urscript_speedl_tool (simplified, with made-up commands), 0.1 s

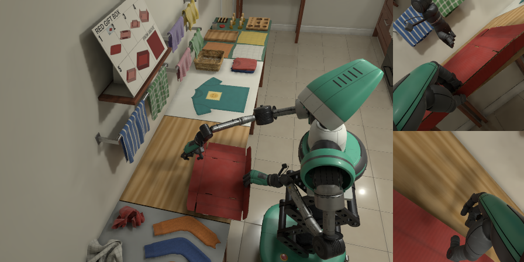R -86 1234 1088, 14 99 -1, -98 14 12, 27, tips 16 18 106, 16 76 108, 6 44 74, -10 40 66, -21 39 60. L 199 1280 964, -46 87 20, 79 50 -37, 0, tips 16 -42 124, 22 -55 126, 4 -52 125, -13 -49 120, -27 -49 109. Base. Camera 1303, -4 68 73, 100 6 0

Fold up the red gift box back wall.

right: speedl(in_tool([0.000, 0.000, 0.000, 0.00, 0.00, 0.00]), a=5)
right: rq_move(183)
right: set_thumb([0.000, 0.000, 0.000])
right: set_index([0.000, 0.000, 0.000])
right: set_middle([0.000, 0.000, 0.000])
right: set_ring([0.000, 0.000, 0.000])
right: set_little([0.000, 0.000, 0.000])
left: speedl(in_tool([0.000, 0.000, 0.000, 0.00, 0.00, 0.00]), a=5)
left: rq_move(255)
left: set_thumb([0.000, 0.000, 0.000])
left: set_index([0.000, -0.019, 0.012])
left: set_middle([0.000, 0.000, 0.000])
left: set_ring([0.000, 0.000, 0.000])
left: set_little([0.000, 0.000, 0.000])
set_base([0.000, 0.000, 0.00])
